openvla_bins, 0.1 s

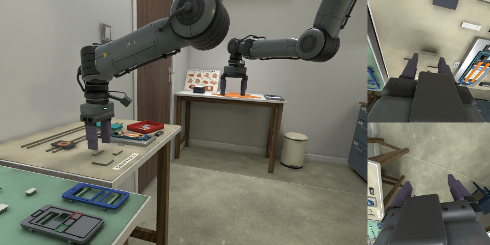R 234 -140 1042, -4 97 24, 97 -2 26, 94. L -257 61 672, -4 97 24, 27 -22 94, 53. Base. Camera 268, 4 -97 -24

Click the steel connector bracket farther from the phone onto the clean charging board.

128 128 128 128 128 128 255 128 132 128 128 128 128 144 128 128 128
